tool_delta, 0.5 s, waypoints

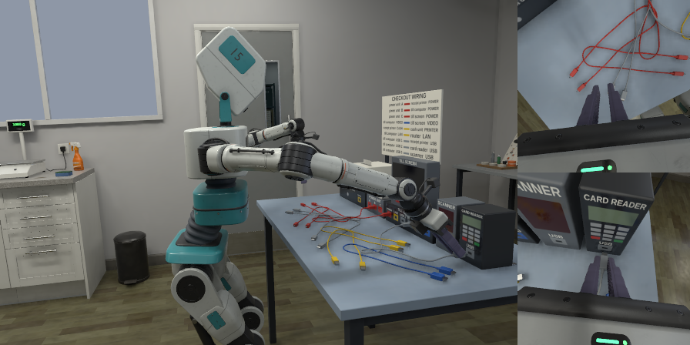R 542 398 967, 66 74 11, 17 0 -98, 16. L 196 300 1638, 11 99 -2, -21 0 -98, 18. Base. Camera 444, -1 15 99, 100 5 0

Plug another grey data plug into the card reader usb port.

R512500511500498500484 L500500500 B500500500
